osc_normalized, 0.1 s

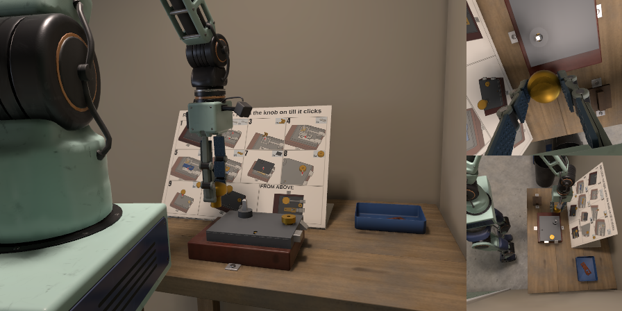R 457 -86 109, 1 1 -100, -98 21 -1, 47. Base. Camera -299 -247 304, 97 15 -16, 15 -99 -5

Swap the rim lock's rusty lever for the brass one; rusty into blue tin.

[-0.034, -0.089, 0.077, 0.000, 0.000, 0.000, 0.50, 0.000, 0.000, 0.000]
